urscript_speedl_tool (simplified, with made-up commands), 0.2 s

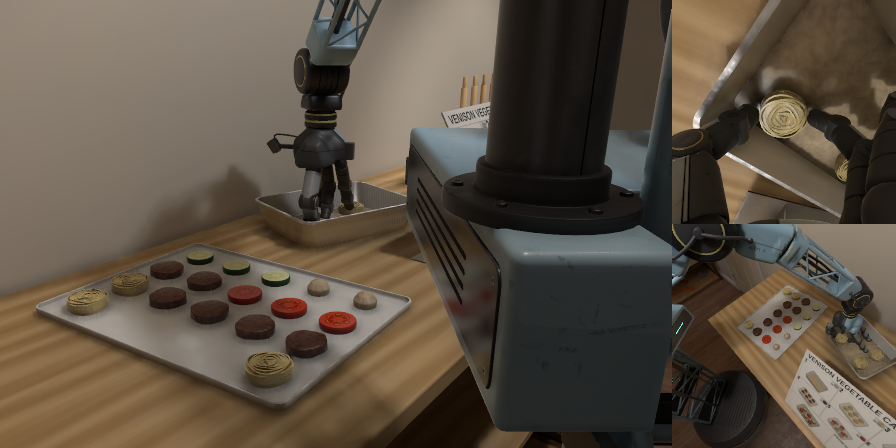R -26 358 1147, 0 100 -1, 28 1 96, 52, tips 0 -39 176, 30 112 167, 0 36 178, -30 112 167. Camera 398, 1 31 95, 100 -2 0

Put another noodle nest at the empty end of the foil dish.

speedl(in_tool([0.002, 0.003, 0.014, 0.00, 0.00, 0.00]), a=5)
rq_move(193)
set_thumb([0.000, 0.000, 0.000])
set_index([0.000, 0.000, 0.000])
set_middle([0.000, 0.000, 0.000])
set_ring([0.000, 0.000, 0.000])
